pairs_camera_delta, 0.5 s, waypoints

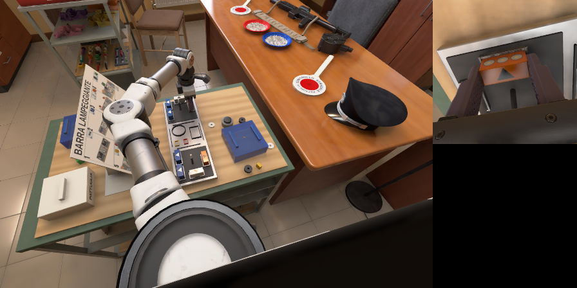R -123 -190 866, 0 56 83, 26 80 -54, 49. Base. Camera 673, 0 -56 -83

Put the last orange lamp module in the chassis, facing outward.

rotation rx=-0.1 ry=+0.0 rz=+0.0 grip=+10 | base forward=+0 left=+0 turn_left=+0.0
